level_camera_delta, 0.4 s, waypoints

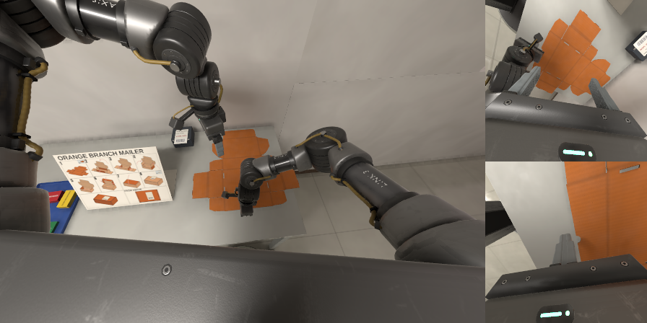R 4 744 235, -9 100 -1, -11 0 99, 0. L -92 397 347, 1 100 4, -46 -3 89, 94. Base. Head 4 56. Camera 1613, 0 83 56, 100 0 0

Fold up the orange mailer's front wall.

R500500500500501501500 L509573528502412495500 B500500499 E499500
